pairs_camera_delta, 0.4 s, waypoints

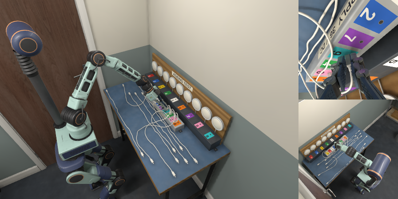R 123 59 1357, 63 69 36, 30 -65 70, 11. Base. Camera 1024, -4 -75 -66

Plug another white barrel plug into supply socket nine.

position x=-1 y=+0 z=+0 rotation rx=-0.4 ry=+0.3 rz=+0.1 grip=+13 | base forward=+0 left=+0 turn_left=+0.0
